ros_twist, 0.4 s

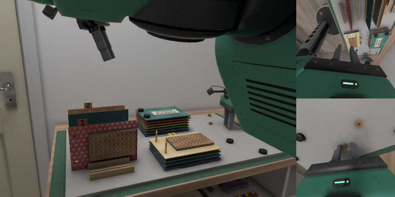R 578 -274 870, -1 1 -100, 97 -26 -1, 29. L 437 264 1176, -15 -34 -93, 92 -40 0, 28. Base. Camera -116 355 1211, 91 -33 -26, -34 -94 2

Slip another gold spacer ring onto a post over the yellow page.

right_twist: {linear: {x: -0.001, y: 0.000, z: -0.012}, angular: {x: 0.01, y: -0.01, z: 0.00}}
right_gripper: {position: 0.029}
left_twist: {linear: {x: 0.000, y: 0.000, z: 0.000}, angular: {x: 0.00, y: 0.00, z: 0.00}}
left_gripper: {position: 0.028}
cmd_vel: {linear: {x: 0.000, y: 0.000}, angular: {z: 0.000}}
